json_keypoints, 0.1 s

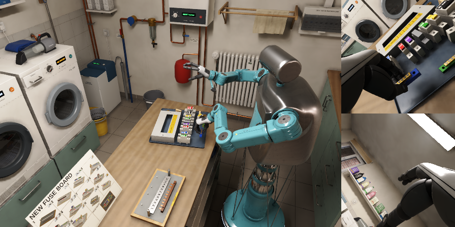R 528 -257 1294, 97 -11 -22, 25 32 91, 96, tips 15 -12 123, 21 106 124, 4 106 125. L 423 -124 933, 0 0 -100, -99 11 0, 7, tips 16 -37 124, 22 -59 125, 4 -59 125. Base. Camera 447 1181 2014, 11 -81 -58, -99 -12 -3
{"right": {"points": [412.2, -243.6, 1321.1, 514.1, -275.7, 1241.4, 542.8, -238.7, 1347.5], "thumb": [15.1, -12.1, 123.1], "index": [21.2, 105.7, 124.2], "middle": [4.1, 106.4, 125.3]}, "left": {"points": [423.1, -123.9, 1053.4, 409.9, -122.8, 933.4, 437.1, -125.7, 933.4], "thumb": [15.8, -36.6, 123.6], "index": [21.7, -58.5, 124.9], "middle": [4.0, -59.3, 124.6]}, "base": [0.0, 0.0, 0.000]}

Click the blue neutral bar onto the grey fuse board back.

{"right": {"points": [412.4, -243.3, 1321.0, 514.3, -275.5, 1241.3, 543.0, -238.5, 1347.4], "thumb": [15.0, -12.0, 123.1], "index": [21.2, 105.6, 124.3], "middle": [4.0, 106.3, 125.3]}, "left": {"points": [444.3, -93.6, 1080.5, 434.8, -92.5, 960.5, 454.6, -95.1, 960.6], "thumb": [22.1, -76.5, 100.6], "index": [19.2, -31.6, 111.0], "middle": [4.4, -45.5, 117.9]}}
